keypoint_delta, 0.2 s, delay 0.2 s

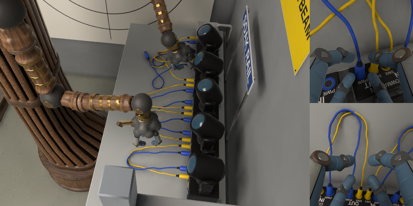R -11 1232 654, 9 100 0, 66 -6 75, 43, tips 0 -31 179, 32 0 179, 1 31 179, -31 0 179. L 201 1302 1186, 40 88 26, -57 2 82, 46, tips 0 32 179, 32 1 179, -1 -34 179, -33 -1 179. Base. Camera 1391, 1 82 57, 100 -2 0

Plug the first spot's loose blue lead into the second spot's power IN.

R500500500497500497503499504t500501499i500501500m500500500r500500500 L467455526474518468483507488t500499500i499499500m501502500r501500500 B500500500
